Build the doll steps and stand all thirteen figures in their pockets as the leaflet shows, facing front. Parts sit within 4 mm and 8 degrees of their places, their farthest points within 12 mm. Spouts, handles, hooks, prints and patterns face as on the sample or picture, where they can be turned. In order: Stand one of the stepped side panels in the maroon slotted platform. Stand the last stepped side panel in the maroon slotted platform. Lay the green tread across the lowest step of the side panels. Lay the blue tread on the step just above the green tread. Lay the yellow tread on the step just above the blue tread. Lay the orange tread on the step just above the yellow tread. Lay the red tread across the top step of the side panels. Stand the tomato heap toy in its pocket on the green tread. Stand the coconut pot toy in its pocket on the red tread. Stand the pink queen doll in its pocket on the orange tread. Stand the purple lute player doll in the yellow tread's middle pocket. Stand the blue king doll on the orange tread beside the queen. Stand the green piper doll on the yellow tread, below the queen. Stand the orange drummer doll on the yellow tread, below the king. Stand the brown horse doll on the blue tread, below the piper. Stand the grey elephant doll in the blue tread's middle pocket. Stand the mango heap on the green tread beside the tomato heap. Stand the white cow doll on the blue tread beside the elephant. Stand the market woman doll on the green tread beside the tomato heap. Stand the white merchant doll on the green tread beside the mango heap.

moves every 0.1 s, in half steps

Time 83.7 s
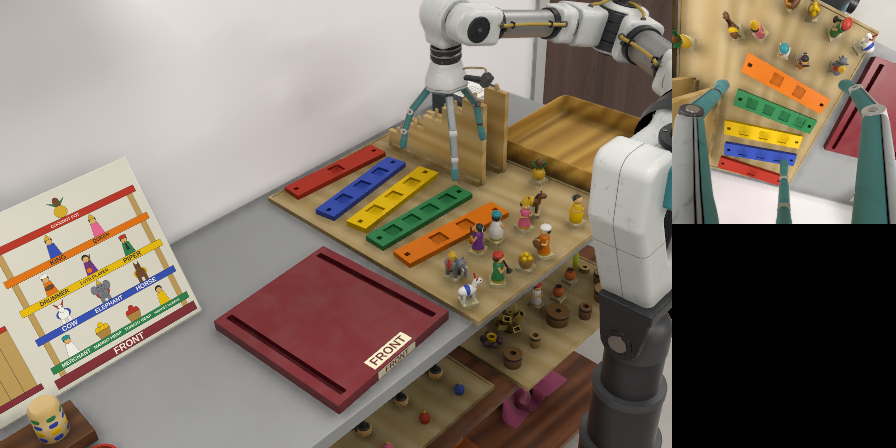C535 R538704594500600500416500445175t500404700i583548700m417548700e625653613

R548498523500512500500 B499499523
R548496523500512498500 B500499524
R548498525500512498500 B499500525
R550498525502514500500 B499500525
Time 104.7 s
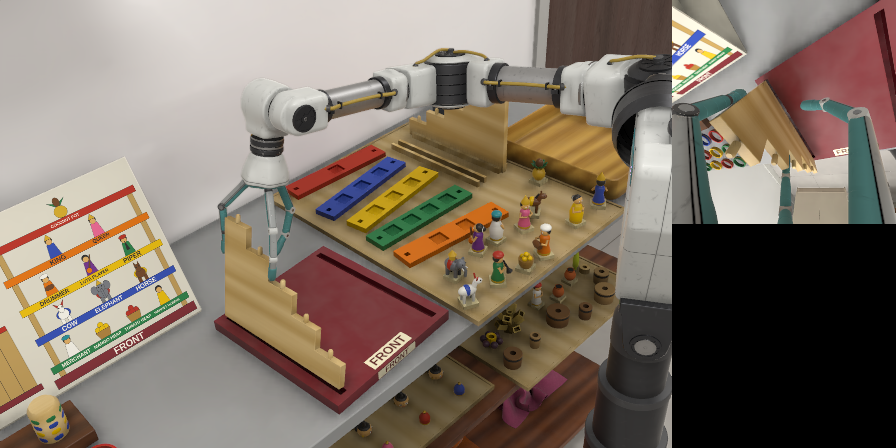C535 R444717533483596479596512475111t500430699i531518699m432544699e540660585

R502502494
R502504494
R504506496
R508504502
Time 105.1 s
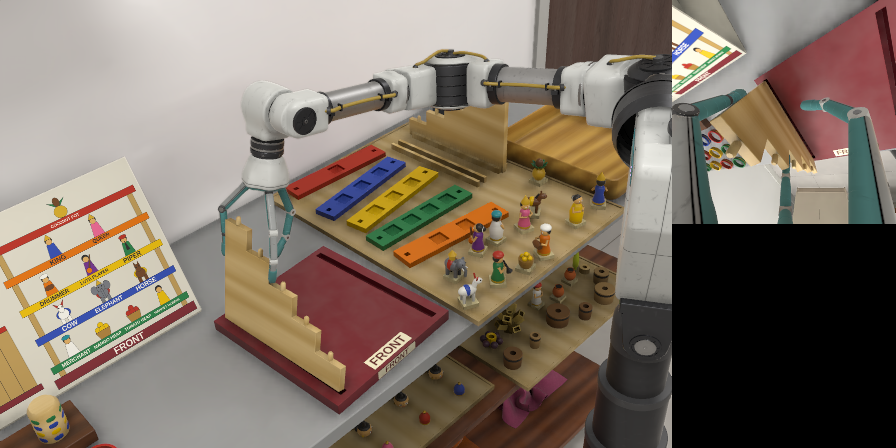C535 R445718533483596479596512475111t500430699i531518699m432544699e540661585

R510504506502500500500
R506500502506500496500
R496496494512500492500
R484490480518500486500
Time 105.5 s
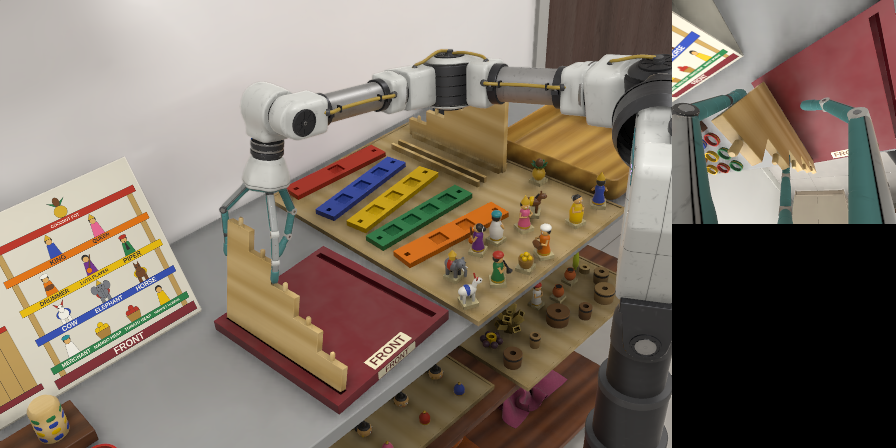C535 R445718534485597483596510476111t500430699i531518699m432544699e540661585

R475486468524500480500
R471484461528500479500
R471486459528500479500t499523500m524471502
R481490468522502484500
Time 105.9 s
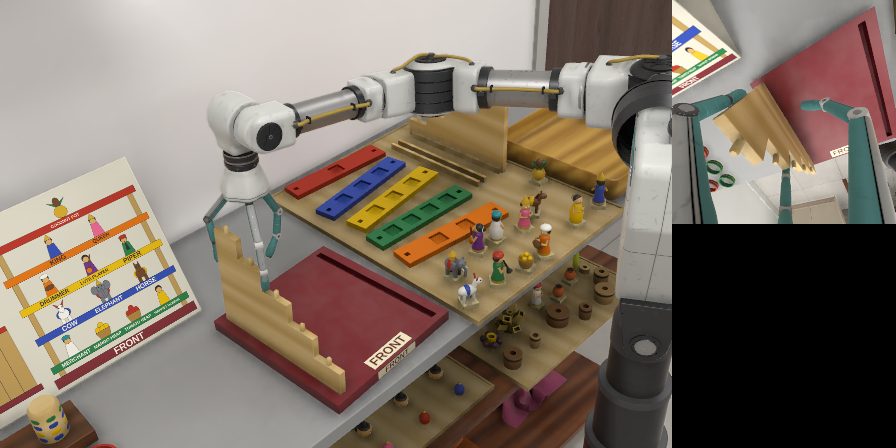C535 R441717529497600497597502477111t500431699i531518699m432544699e529654568

R488492480514502490500
hold
hold
R502498498
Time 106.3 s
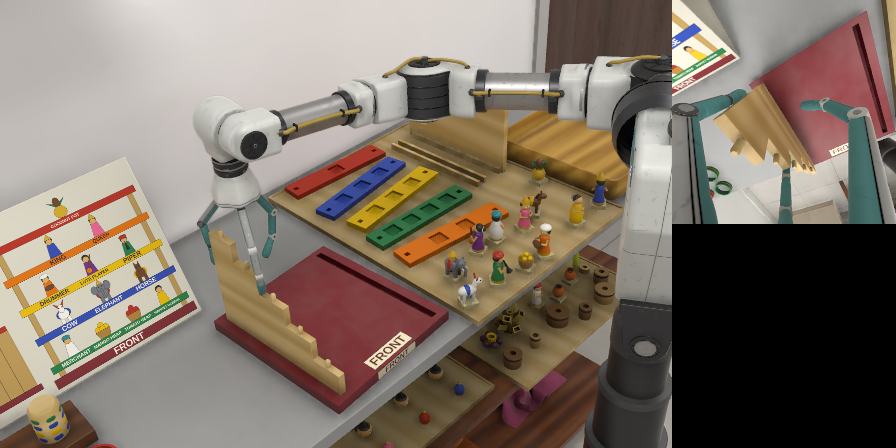C535 R440716528500600501597500476111t500431699i531518699m433544699e526652560

R502498498502500502500
hold
hold
hold
R506510494502500504500
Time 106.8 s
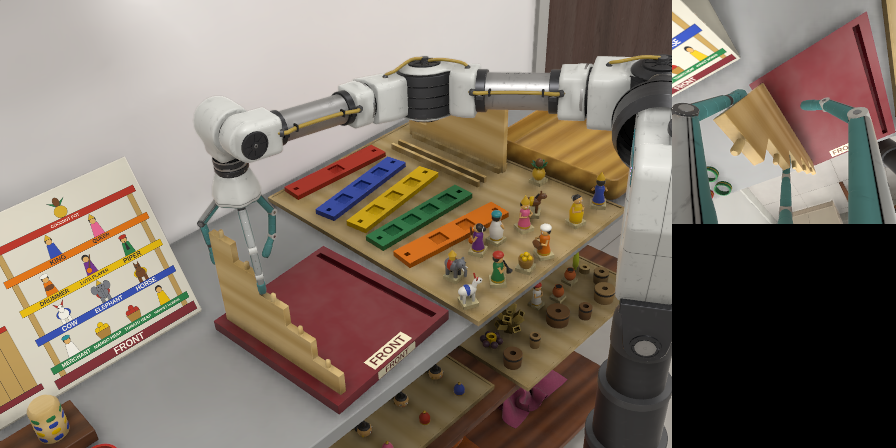C535 R440716528500600501597500477111t500431699i531518699m432544699e526652560

R508520492504500508500
R510528494508500512500
R508528494512500512500
R508526494514500512500
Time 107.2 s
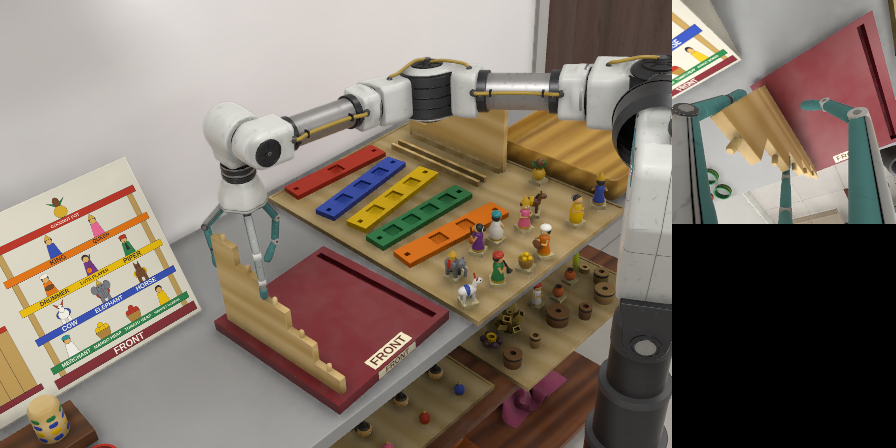C535 R441719528495600503597505477111t500431699i531518699m432544698e528654564

R508526494514500510500
R506524494510500508500
R504524496506502502500m529478504
R500518498504502496500
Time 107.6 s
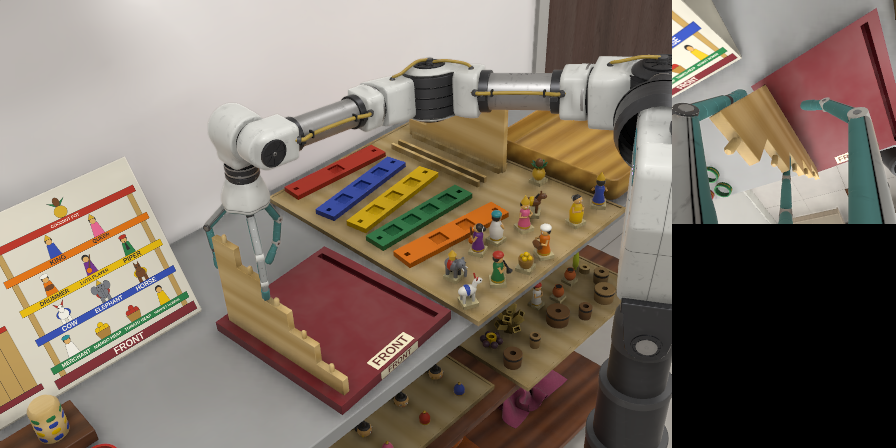C535 R441720527494600501597506476111t500432699i531518699m433546697e528655565

R498512500500502492500
R498506498500500490500
R498500498
R500496496t500519501m525473504
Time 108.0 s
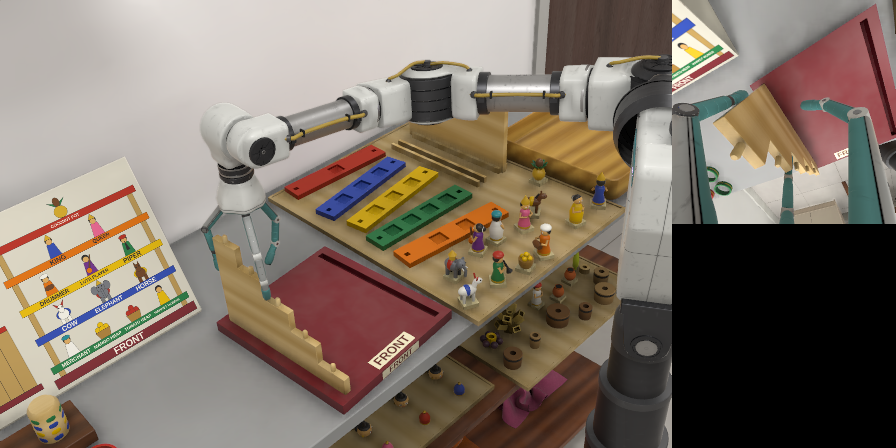C535 R441720527498600499597501476109t500434699i531518699m434548698e527655562

R500496498
R502496498502500498500
hold
hold
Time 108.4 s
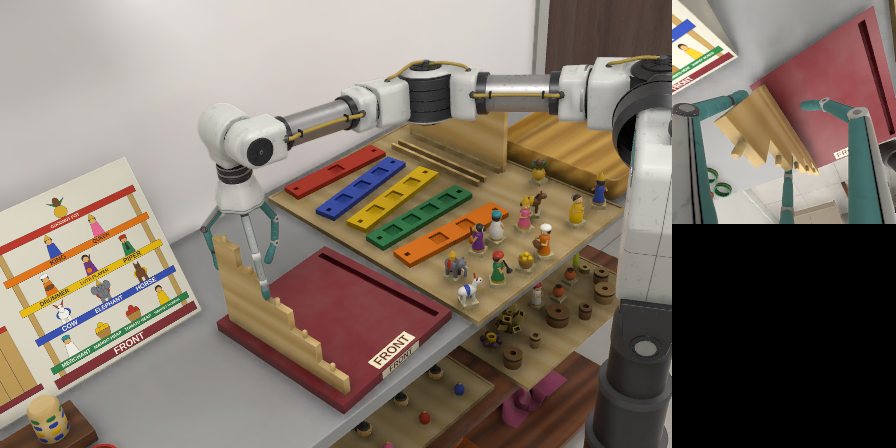C535 R441720527499600500597501476109t500433699i531518699m434548699e527654561

Rm524472503
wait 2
R506498496498498498500t500510501m513487503
R512496494498496498500t500501500m500501500
Rt500499500i501501500m499501500
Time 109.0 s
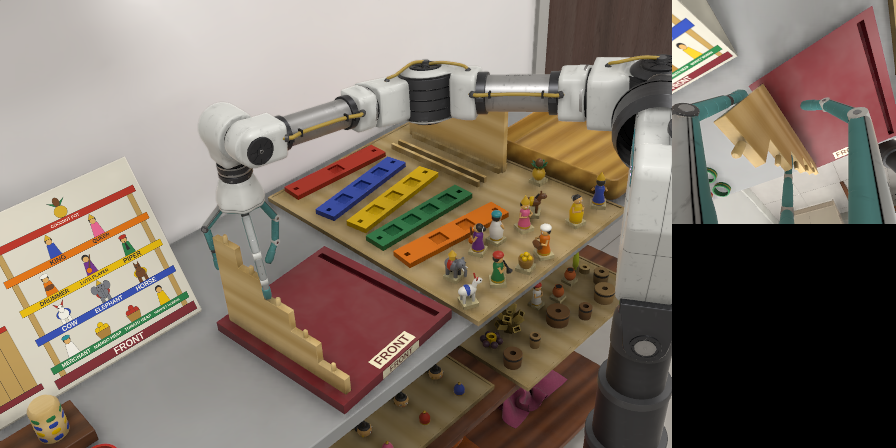C535 R441719527500600500597500477112t500431699i531518699m434549699e527654562

R512496492t500499500i502501500m499501500
R508496494500498498500t500499500i503502500m498501500
R506498494t500499500i503502500m497501500
Rt500495500i511506500m492500500
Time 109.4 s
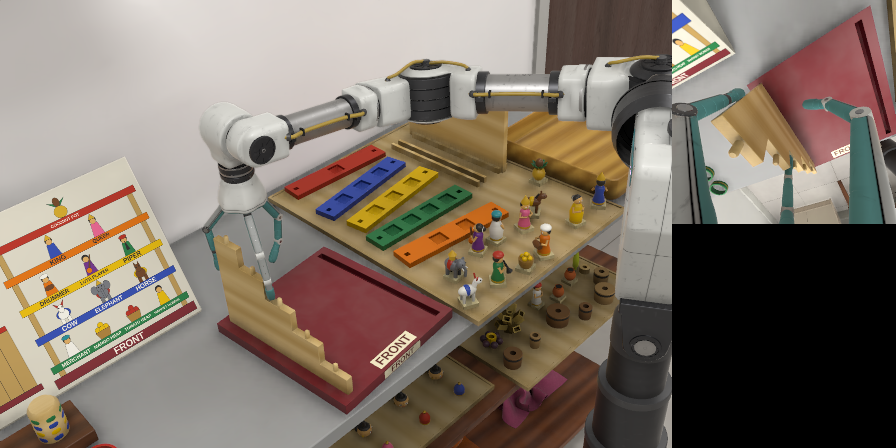C535 R442719527500600500597499478119t500428699i534520699m430550699e527655562

Rt500489501i520511501m488500501
Rt500484501i527515501m489500501
Rt500487500i528516500m494499500
Rt500496500i521512499m498498500
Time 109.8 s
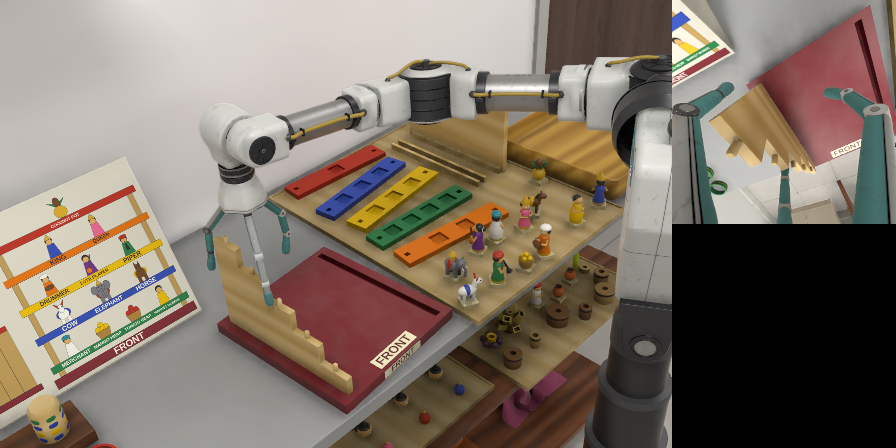C535 R442719526501600500598499478164t500410699i568539700m418549699e527655562

Rt500502500
R510476500
R524440506i501501500e511470528
R534412513502498502500e515458540
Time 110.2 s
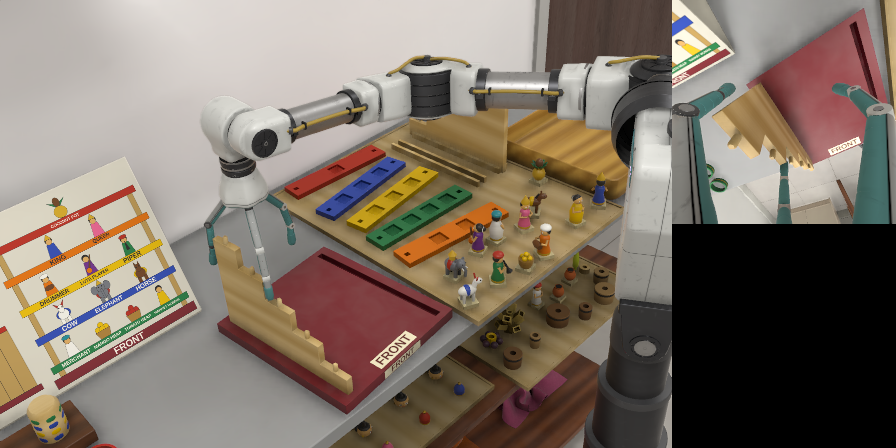C535 R444715527500600500598500478167t500413699i575543699m417548699e528653564

R540406515e517454542
R540424505m501499500
R540452487m502498500
R531474473m503498500
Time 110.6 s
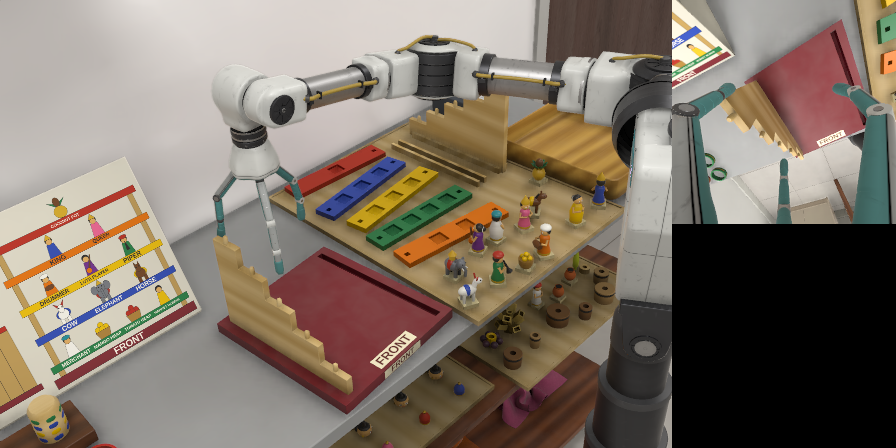C535 R450703528499600500598501479166t500413699i575544699m419547699e530647570

R517490470m503498500
R504494476m504498500
R498498484m504498500
R500492494
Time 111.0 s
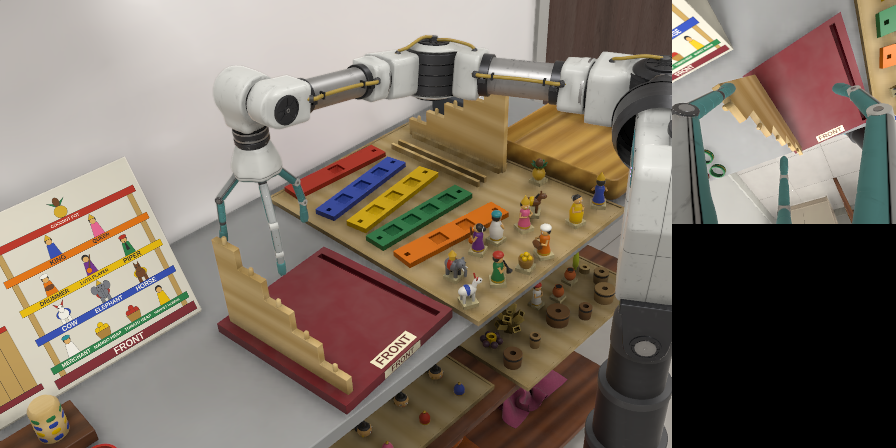C535 R451703525500600500598500479162t500413699i575544699m424544699e530647570

R506480500
R510464506
R512450508500502500500e508470510
R526446526500508500500e519454532
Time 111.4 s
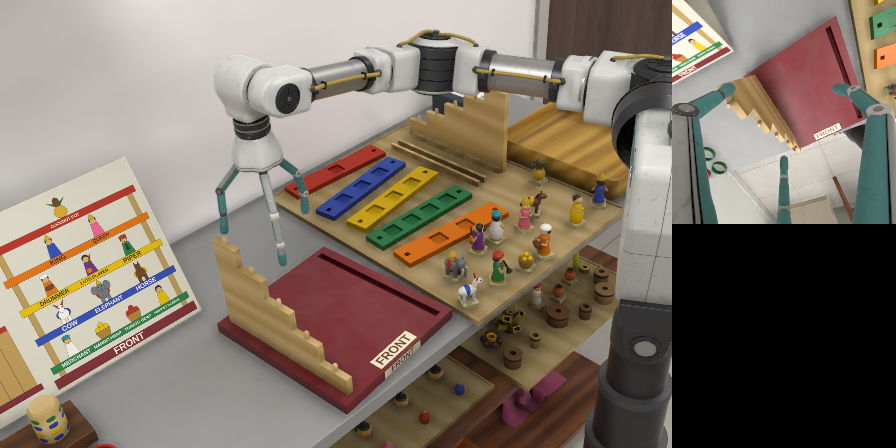C535 R452697526500600500598500478161t500413699i575544699m425544699e530645570

R553450557500518500500e543456571
R580460590500526500500t500503501i496498501m503498501e570454607
R602472614500528500500t500508502i489494503m510494503e590462626
R612480626500528498500t500502501i497498501m503498501e604474628
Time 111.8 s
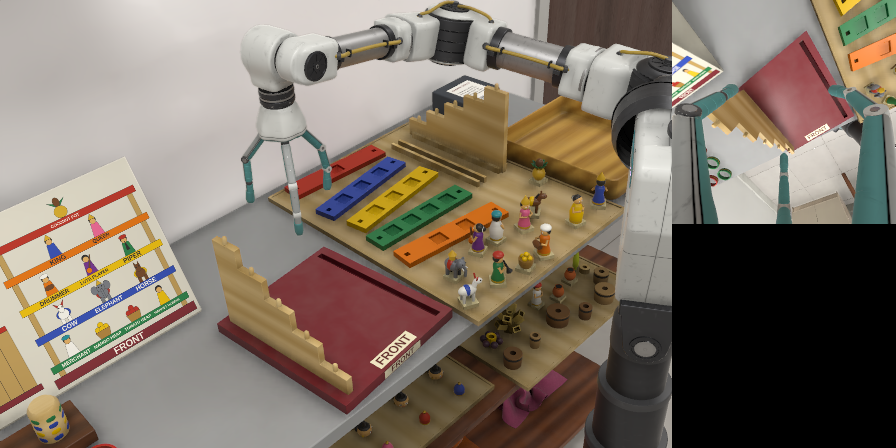C535 R464691540499600501594501466147t500419701i568540701m431540701e540637585

R616486628500528498500t500506500i492495501m508496501e612492622
R616490628500528498500t500497498i506503498m495503498e616502612
R616492628500532498500e624506604
R614492628500534498500t500495499
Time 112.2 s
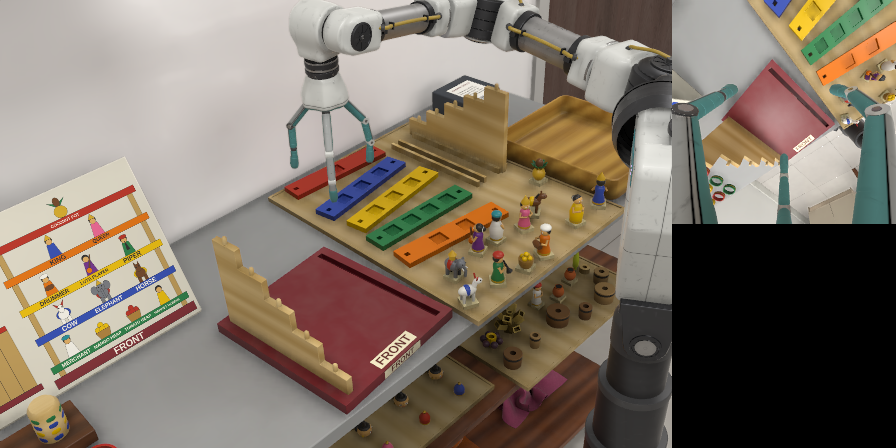C535 R483690562499600500587501450155t500416699i573542700m427542700e559636604

R616492628500536498500
R616494628500536498500
R616494628500536498500
R616494628500536498500e639514555
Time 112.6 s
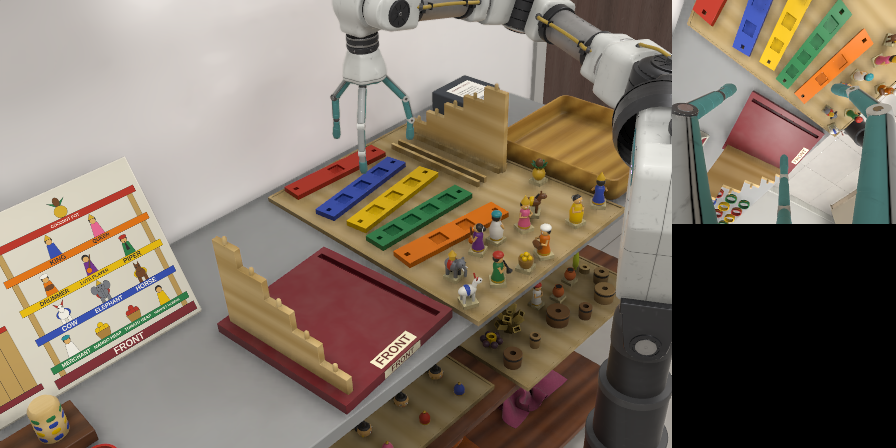C535 R501689583500600500575500434157t500415699i573542699m427543700e580638617

R614492628500536500500e641510545
R616492630500536500500e639508535
R616492630500536498500
R616492630502536498500
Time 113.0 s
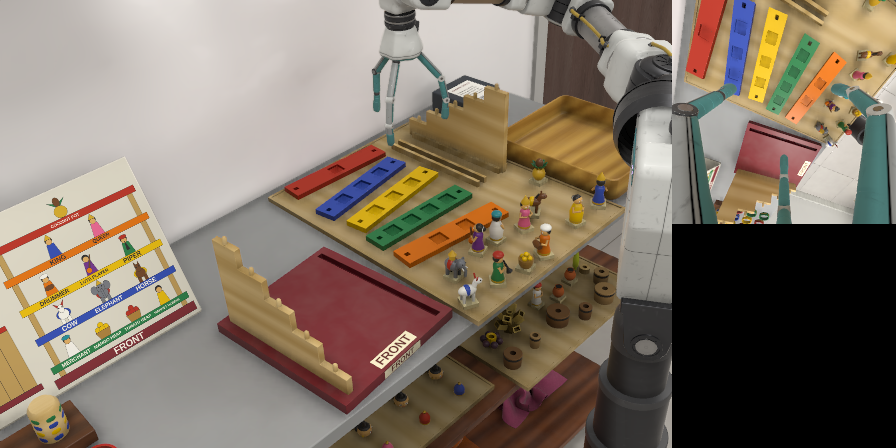C535 R519689605500600499560500420157t500415699i574542699m427543700e603640624

R614492628502536498500
R616492628502534500500
R616494628500532500500
R616496630500530500500
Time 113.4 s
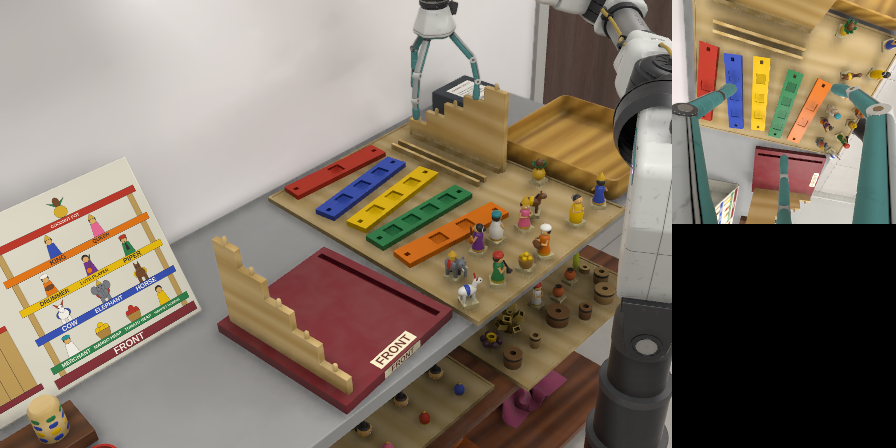C535 R538688627499600500544500410157t500415699i574542699m427543700e623643625

R616498630502530498500
R612504626502530498500
R606512618502530498500
R588522598502526500500
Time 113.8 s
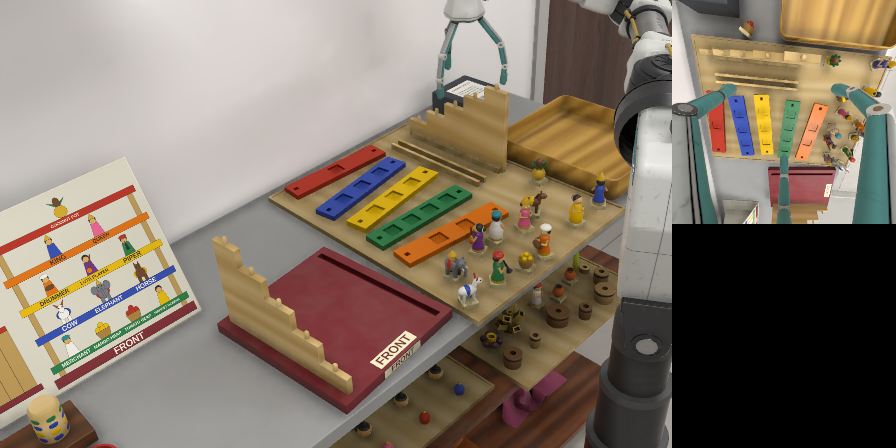C535 R555689647500600500528500404157t500415699i574542699m427543700e638645623

R563530565502520500500
R535530537
R516520514502506500500
R506510504
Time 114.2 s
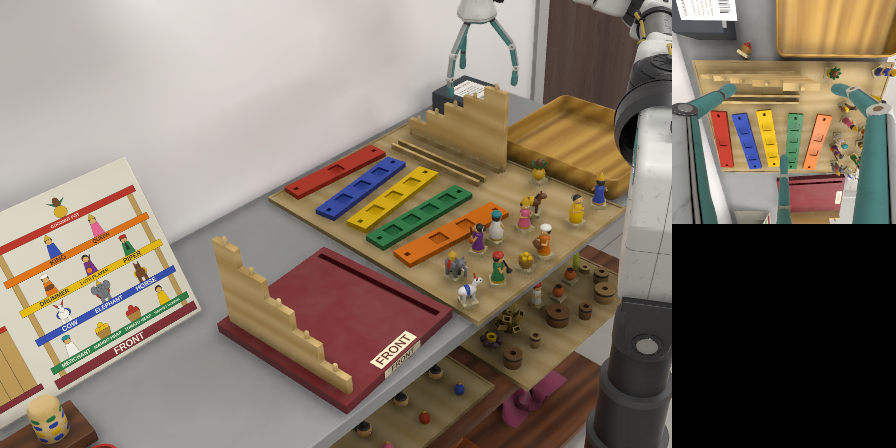C535 R561694654500600500522500402157t500415699i574542699m427543700e644647622

R504502498500502500500
hold
R502498496
hold
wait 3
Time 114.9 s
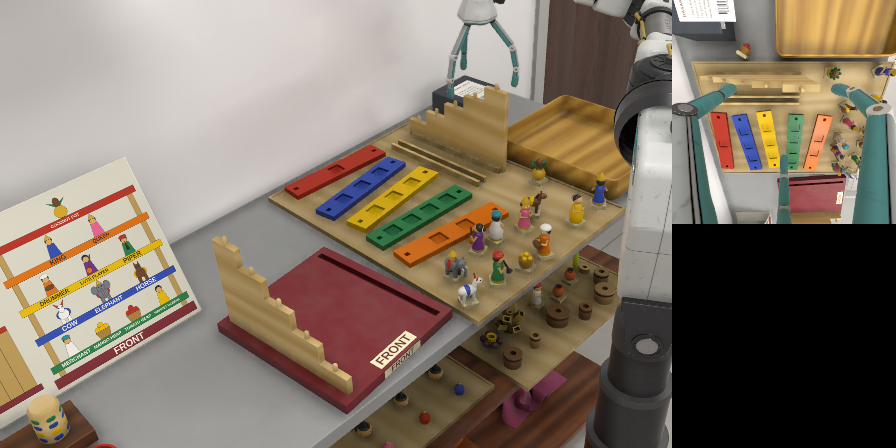C535 R562694655500600500521500402157t500415699i574542699m427543700e645647622

R500496496
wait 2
R498512498
R498530500
R498562500
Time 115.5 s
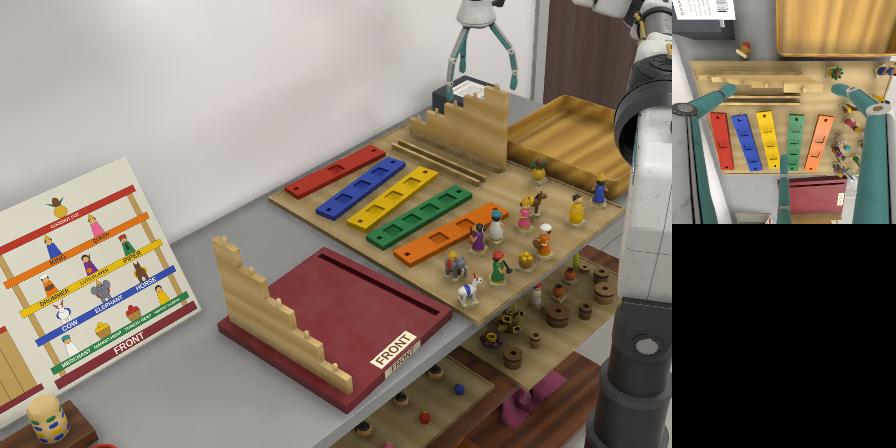C535 R561697655500600500521500402157t500415699i574542699m427543700e644647622

R500588498
R502602496
R502598496
R502578498502500500500
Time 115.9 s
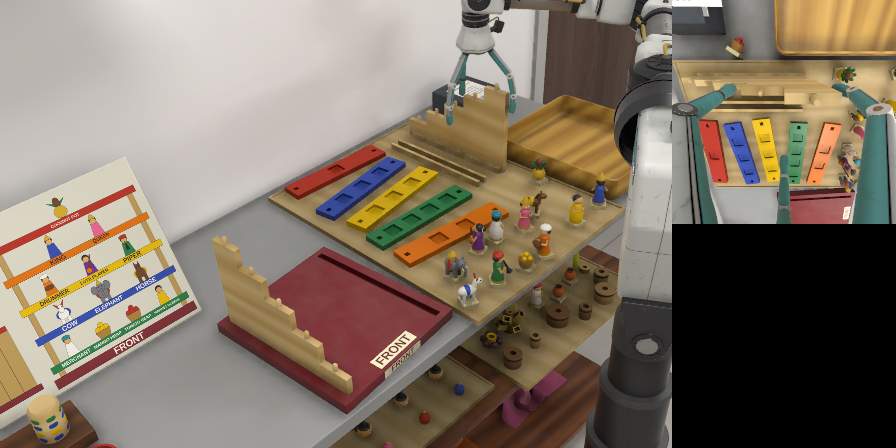C535 R561713655500600500521500402157t500415699i574542699m427543700e647648621

R502556496
R502532496
R502514496
hold
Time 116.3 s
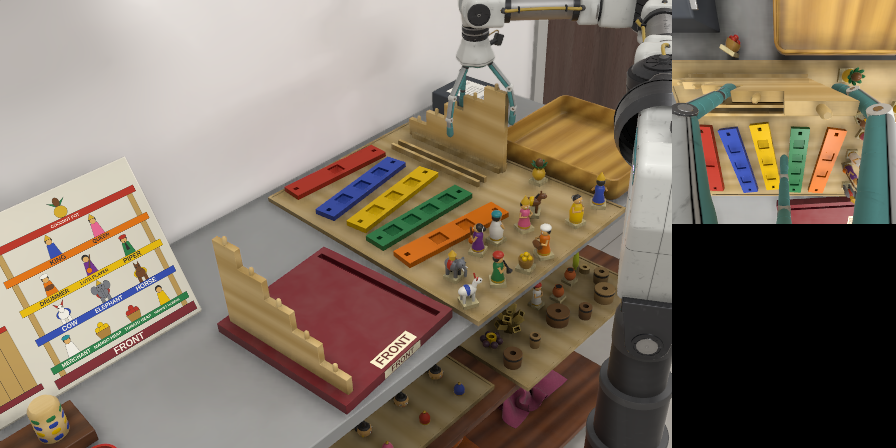C535 R561719655500600500521500402157t500415699i574542699m427543700e647648621

Rt500504500i497498500m502499500
Rt500510500i492496500m507496500
Rt500513500i489494500m510494500
Rt500513500i489494500m510494500
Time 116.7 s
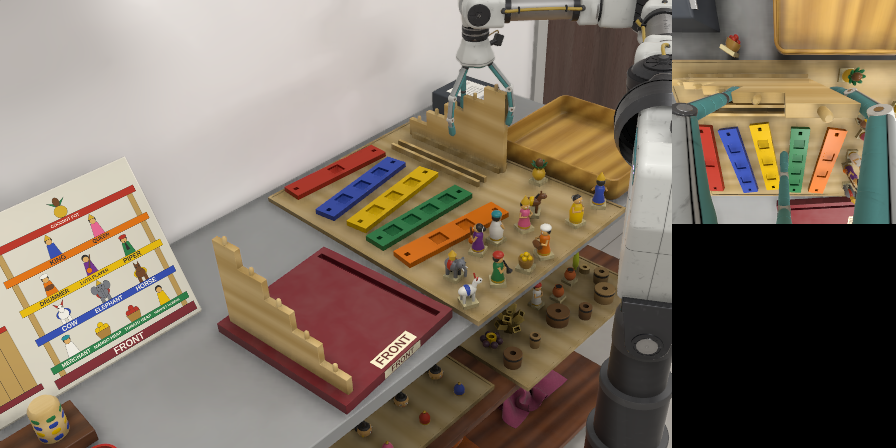C535 R561719655500600500521500402140t500424699i567541699m435537700e647648621

Rt500499501i500499501m510494500
Rm510494500
Rm510494500
Rt500507500i493495501m503498500
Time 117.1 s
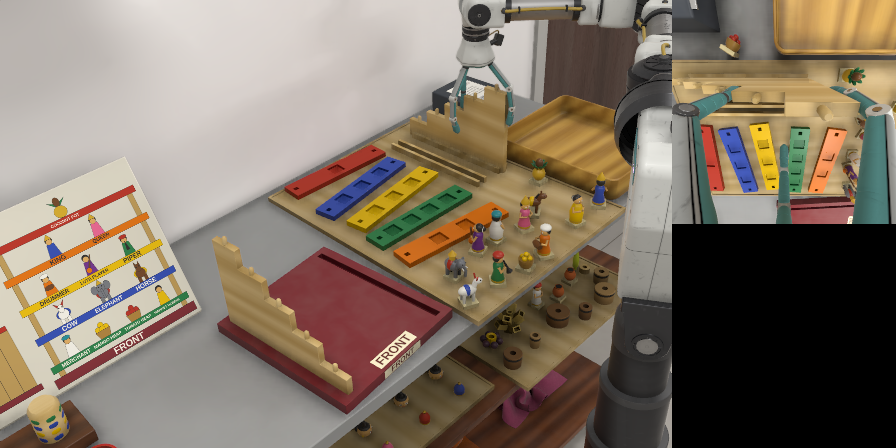C535 R561719655500600501521501402132t500422700i568540700m448530700e647648621

Rt500516501i483490502m510494501
Rt500523501i473484502m519489500
Rt500523501i472480501m520489499
R502498498t500521501i473478501
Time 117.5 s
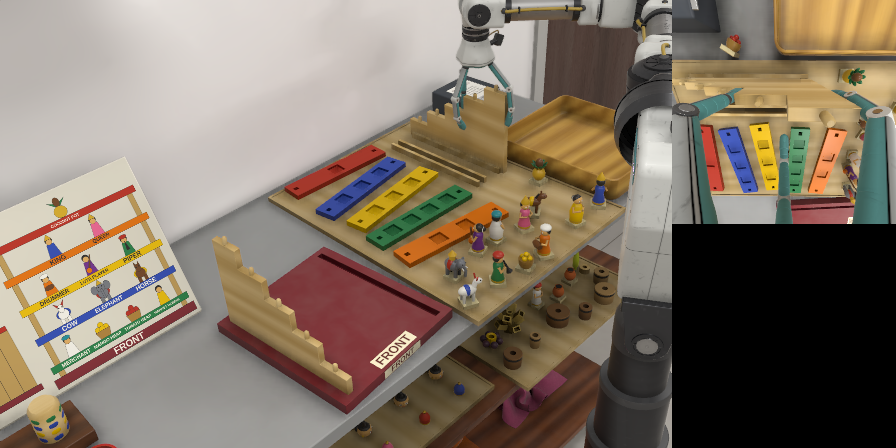C535 R561719655500600501521501402112t500428699i564544699m468519699e647648621

R504496498i475476502m503498500
hold
R502492498
R502484498i476475502
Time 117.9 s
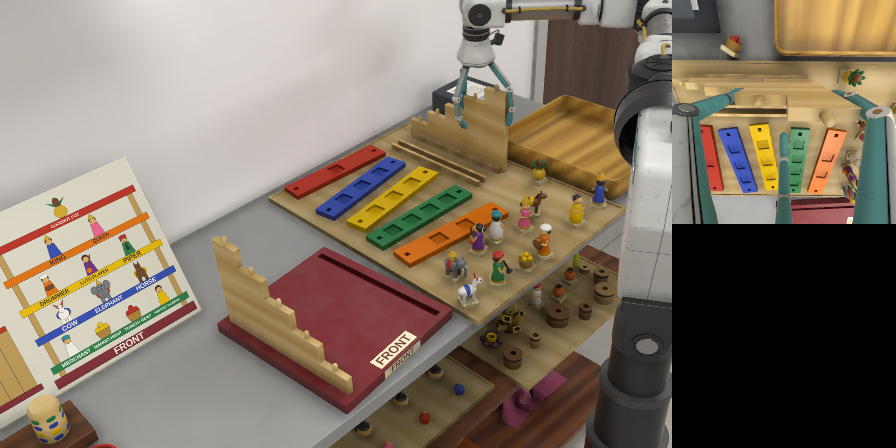C535 R561719655500600501522501402111t500428699i563544699m468518699e647648621

R502476498
R500470496
R500468496500502500500i477474502
R500472496
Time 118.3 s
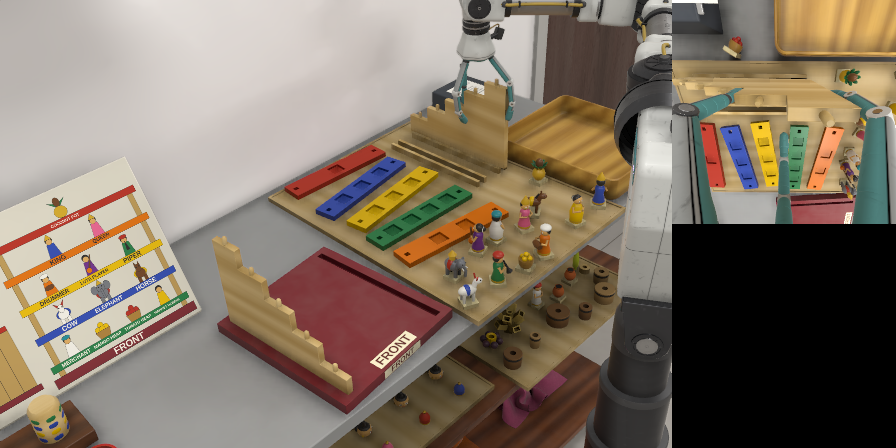C535 R561715655500600500521500402111t500428699i563544699m468518699e647648621

R500478496
R502484496
Ri478473502
R502494498
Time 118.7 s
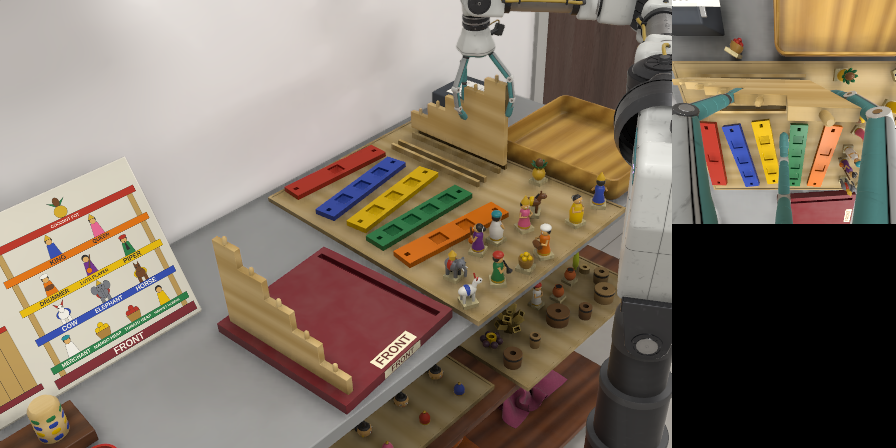C535 R561713655500600500521500402111t500428699i563543699m468518699e647648621

hold
Ri479472501
hold
R502494496
R500490494502502500500
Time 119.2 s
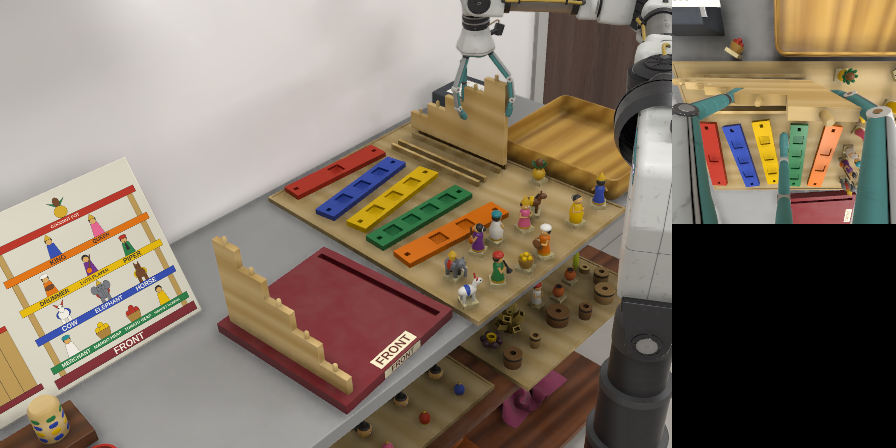C535 R561713655500600500521500402111t500427699i563543699m468518699e647648621

R498482492502506500500i479471501
R494472488502510500500
R488466482502518500500
R480464474502528498500
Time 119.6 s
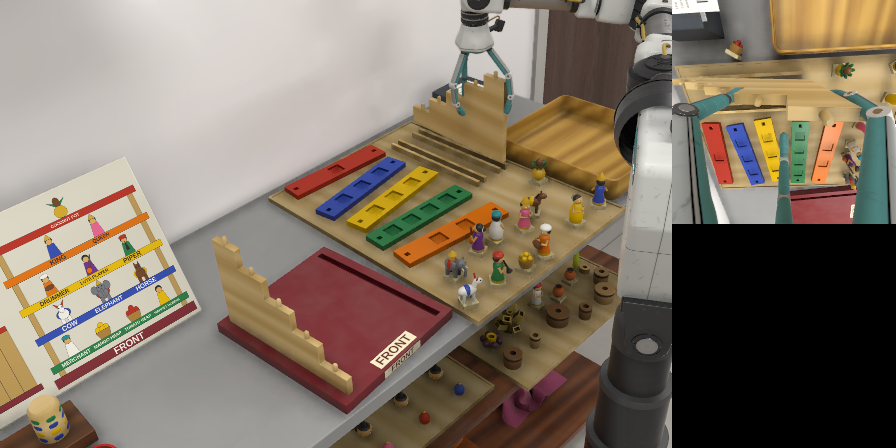C535 R560710654500600501514501401111t500427699i564543699m468518699e646647621

R473466465502538498500
R465472457504544498500
R459476449504548498500t499521501i480470501
R453478443504548498500
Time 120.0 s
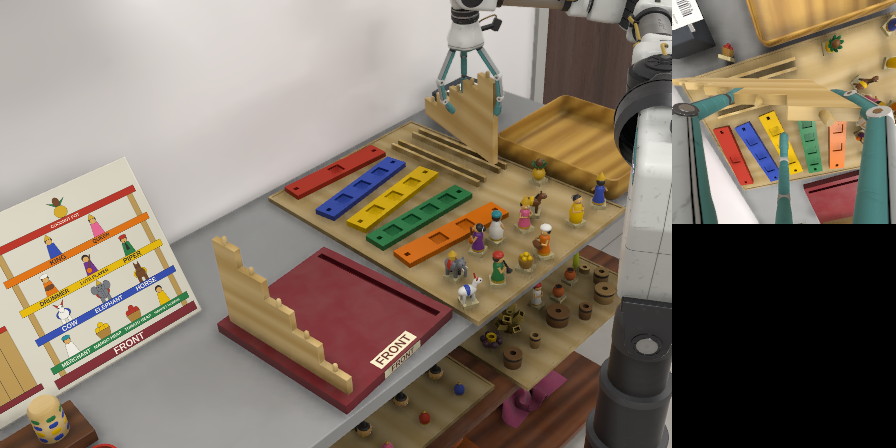C535 R554706648502600502490502401111t500427699i565542699m468518699e642647622

R449480437504550498500
R443480433504550498500
R439482429504550500500
R437482425504548500500
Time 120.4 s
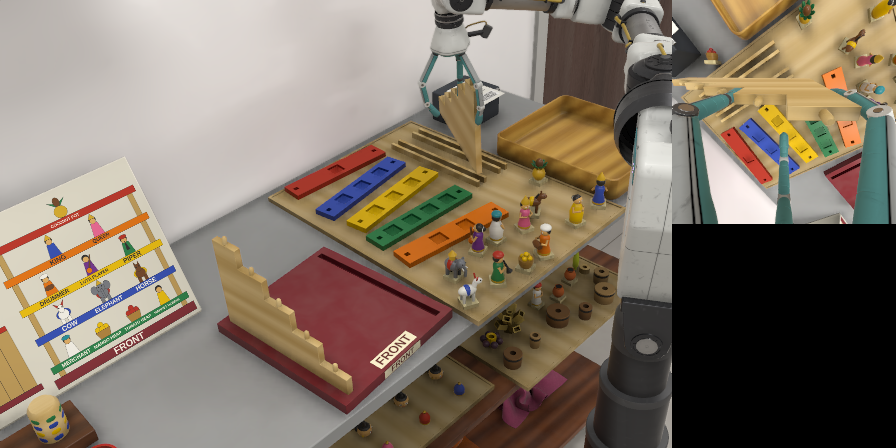C535 R545703637503600503463504407112t500427699i565542699m468518699e634647624

R435484423504548500500
R437486425504548498500
R441486429504548498500
R445488433504548500500
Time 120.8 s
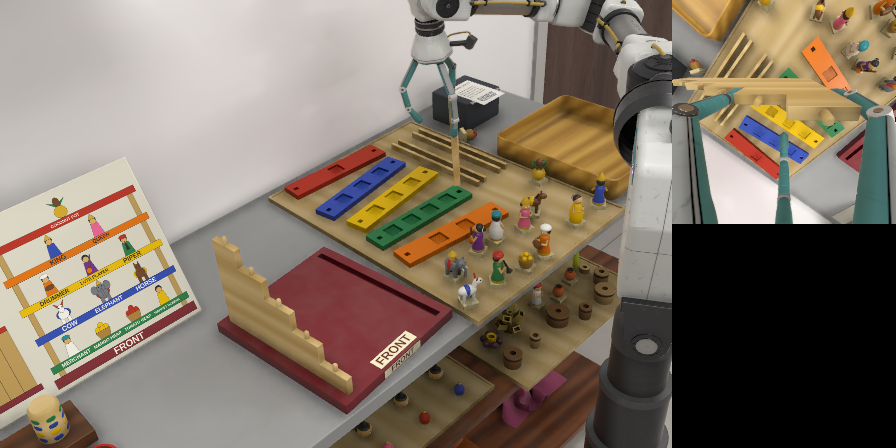C535 R535701626505600504439506421112t500427699i565542699m468518699e622648625

R449488437506550500500
R451488439506550500500
R451488441506550500500
R451488441506550500500
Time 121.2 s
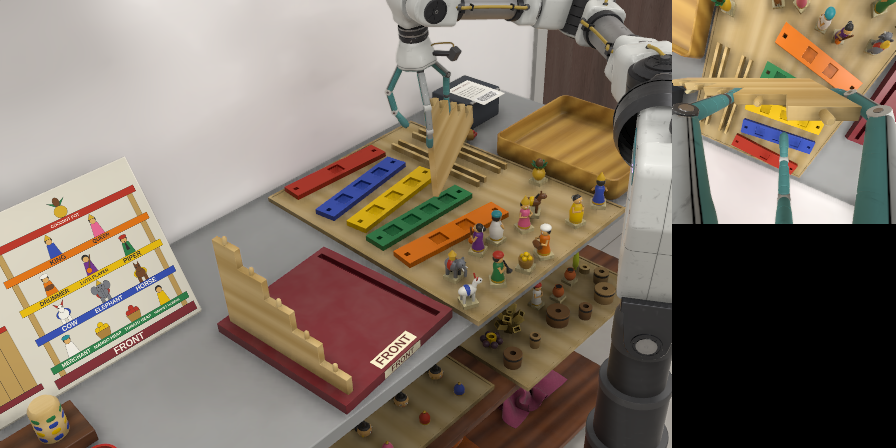C535 R527700617506600506420508441112t500427699i565542699m468518699e612648625

R453490443506550500500
R453490443506550500500
R453490443506550500500
R451488441506550500500
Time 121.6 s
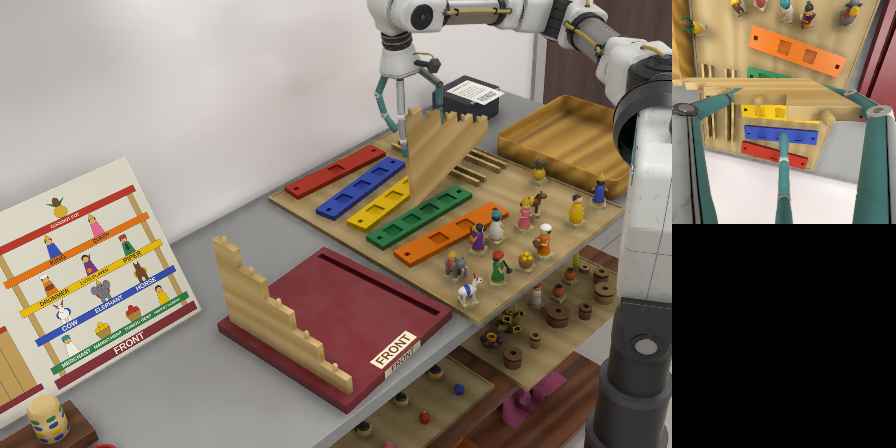C535 R519699608508599507407510466112t500427699i565542699m468518699e601648624

R461490451506542500500
R475492468
R490494484
Re512456502
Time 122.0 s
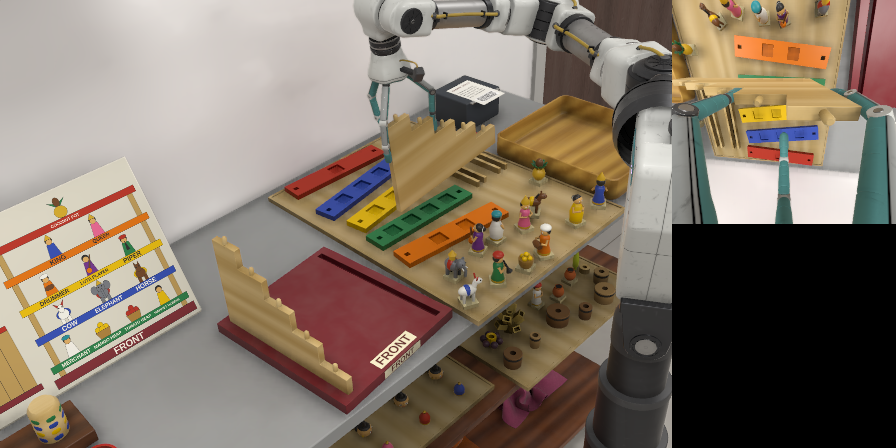C535 R514698603509599508403510480112t500427699i565542699m468518699e594647623

Re516456502
Re516456502
R502496496500500500500
hold
R500496494500504500500
R486494480502516500500
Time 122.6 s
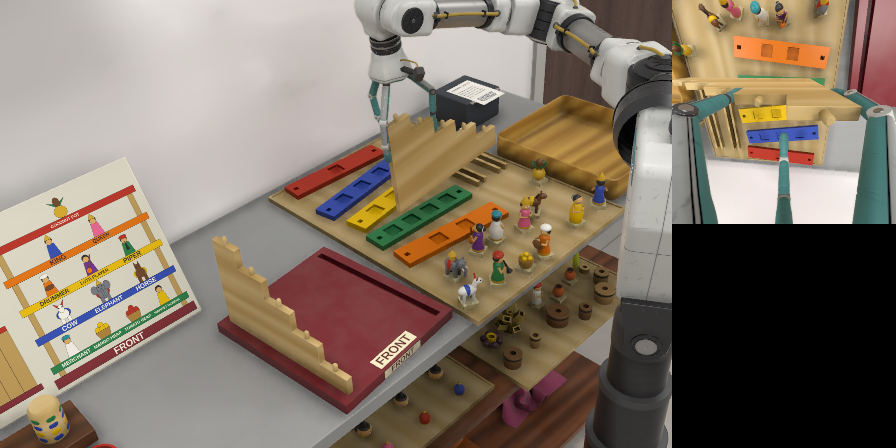C535 R514698603509599507402510481112t500427699i565542699m468518699e594647623

R471492461504530500500
R457490447506542500500
R449490441508548500500
R447490437508550500500
